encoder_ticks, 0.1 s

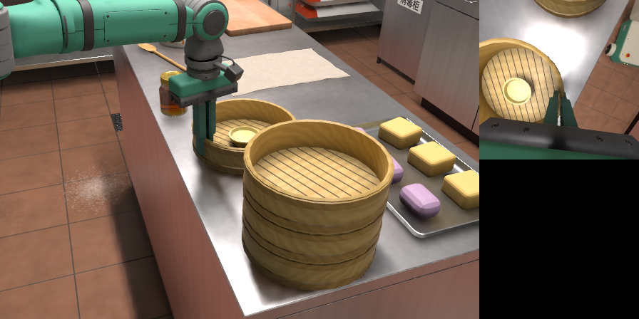R joints 50 82 91 34 93 83 91, 380 -732 859, 0 1 -100, -8 100 1, 6. Camera -407 -342 1419, 71 -43 -56, -51 -86 2
2621,2986,3089,2435,3109,2996,3078,6

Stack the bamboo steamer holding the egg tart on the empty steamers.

2602,3012,3083,2475,3102,3017,3058,0
